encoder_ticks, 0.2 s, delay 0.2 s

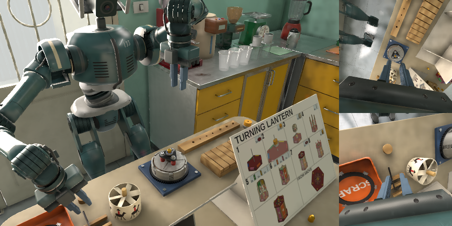R joints 59 50 -47 73 -93 95 -160, 533 -323 886, 1 38 -93, 5 93 38, 24. L joints 127 9 -109 65 -52 96 152, 496 34 1139, 0 1 -100, 98 18 0, 24. Torso joints 349. Base. Camera 1050 -415 1456, -69 52 -51, 60 80 1
2722,2612,1514,2884,989,3125,226,24,3492,2145,811,2785,1453,3142,3781,24,349,0,0,2048

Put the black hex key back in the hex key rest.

2813,2606,1541,2886,1006,3230,265,24,3493,2144,812,2781,1454,3144,3780,24,348,0,0,2048
